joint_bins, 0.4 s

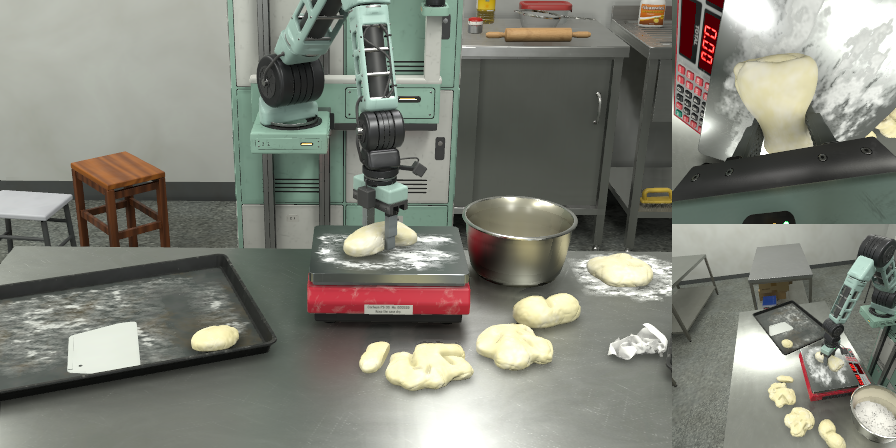R joints -35 35 -8 122 12 23 68, 588 77 930, 0 0 -100, 78 63 0, 52. Torso joints 741. Camera 2272 35 1661, -92 -2 -38, -3 100 0

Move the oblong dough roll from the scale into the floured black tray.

123 112 122 127 124 145 132 115 128
